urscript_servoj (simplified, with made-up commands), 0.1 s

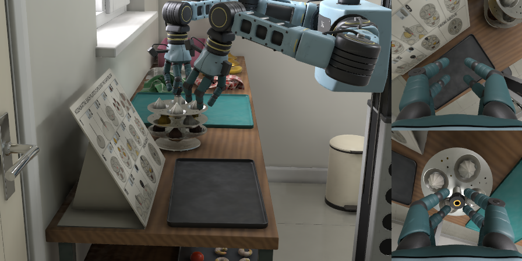R joints 100 3 -99 60 103 -88 118, 540 11 179, 0 0 -100, 46 -89 0, 24, tips 19 -20 131, 19 20 131, -19 20 131, -19 -20 131. L joints 84 81 -71 117 -85 82 -89, 459 309 221, 28 -20 -94, -57 -82 0, 26, tips 19 21 131, 19 -21 131, -19 -21 131, -19 21 131. Torso joints 651. Base. Camera 405 1661 564, 5 -95 -30, -100 -5 1
right: servoj([1.7537, 0.0585, -1.7291, 1.0408, 1.8032, -1.5366, 2.0587])
right: rq_move(200)
right: set_thumb([0.019, -0.020, 0.131])
right: set_index([0.019, 0.020, 0.131])
right: set_middle([-0.019, 0.020, 0.131])
right: set_ring([-0.019, -0.020, 0.131])
left: servoj([1.4737, 1.4193, -1.2388, 2.0453, -1.4842, 1.4377, -1.5464])
left: rq_move(196)
left: set_thumb([0.019, 0.021, 0.131])
left: set_index([0.019, -0.021, 0.131])
left: set_middle([-0.019, -0.021, 0.131])
left: set_ring([-0.019, 0.021, 0.131])
set_torso([0.651])
set_base([0.000, 0.000, 0.0000])

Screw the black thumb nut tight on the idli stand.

right: servoj([1.7406, 0.0608, -1.7075, 1.0422, 1.7800, -1.5497, 1.4252])
right: set_index([0.019, 0.021, 0.131])
left: rq_move(197)
set_base([0.000, 0.000, -0.0002])
